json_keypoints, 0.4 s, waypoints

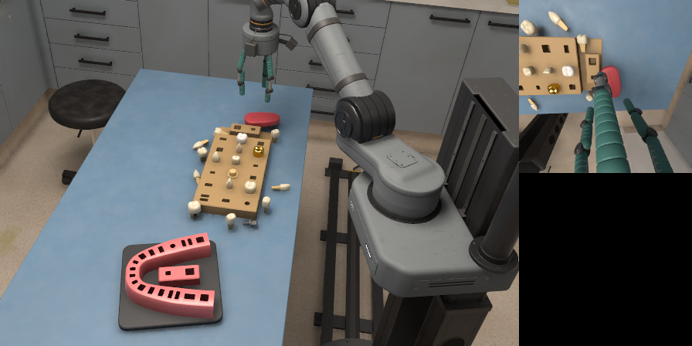R 294 -582 998, -1 1 -100, 48 -88 -1, 78. Base. Camera 505 818 1869, -13 -76 -64, -99 12 5
{"arm": {"points": [294.8, -582.9, 1118.0, 270.3, -539.1, 998.6, 317.1, -624.6, 997.5]}, "base": [0.0, 0.0, 0.000]}

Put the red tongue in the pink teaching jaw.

{"arm": {"points": [293.5, -603.4, 1032.6, 267.0, -563.3, 912.3, 320.3, -644.9, 912.8]}}
